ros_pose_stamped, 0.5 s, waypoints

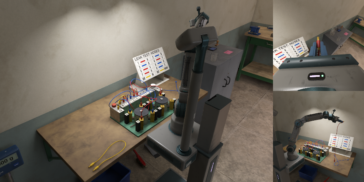R 433 -567 643, 68 -61 -41, -59 -79 19, 12. Base. Camera -557 998 1094, 62 -59 -52, -68 -73 1
pose: {position: {x: 0.4332, y: -0.5670, z: 0.6432}, orientation: {x: 0.812, y: -0.215, z: 0.483, w: 0.247}}
gripper: {position: 0.0125}
base: {forward: 0.0000, left: 0.0000, turn_left: 0.000}

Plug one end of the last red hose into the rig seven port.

pose: {position: {x: 0.4331, y: -0.5670, z: 0.6433}, orientation: {x: 0.812, y: -0.216, z: 0.483, w: 0.247}}
gripper: {position: 0.0000}
base: {forward: -0.0001, left: 0.0000, turn_left: 0.000}
